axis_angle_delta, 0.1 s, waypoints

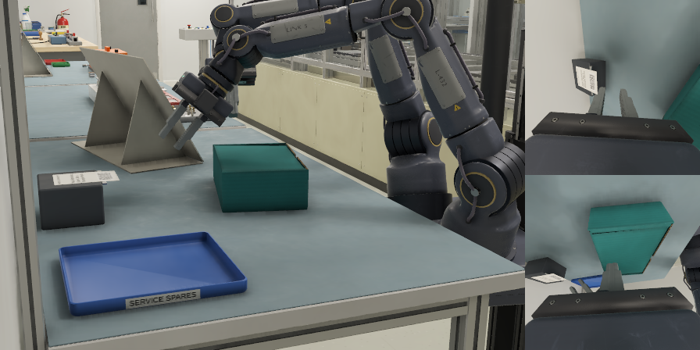R 503 -133 159, 1 58 -82, -100 1 0, 0. L 639 26 135, 64 9 -77, -76 -8 -64, 26. Base. Camera 670 1343 397, -15 -96 -25, -99 15 0

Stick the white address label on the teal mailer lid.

right position: 0.0 0.0 0.0; rotation: 0.14 0.89 0.43 0.1; gripper: 0.0
left position: 2.9 0.8 -0.5; rotation: 0.09 -0.97 0.22 5.0
base: 0.0 0.0 0.0
